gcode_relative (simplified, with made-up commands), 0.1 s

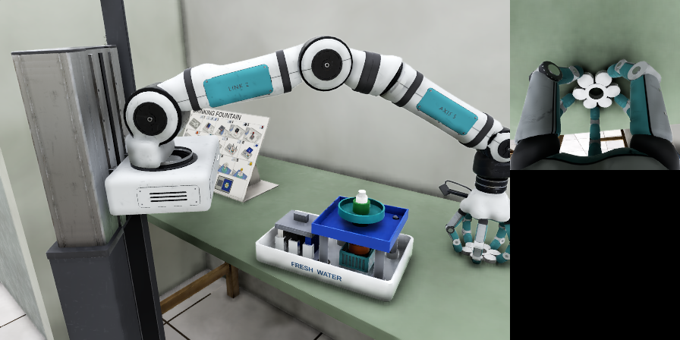R 770 -47 15, 0 0 -100, 95 -32 0, 71, tips 0 -42 148, 42 -13 147, 25 35 147, -26 36 147, -42 -13 147. Base. Camera 253 -804 506, 1 94 -34, 100 -2 -4

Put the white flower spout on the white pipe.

G91 G1 X-0.6 Y0.2 Z9.4 A0.0 B0.0 C0.0 S55.6
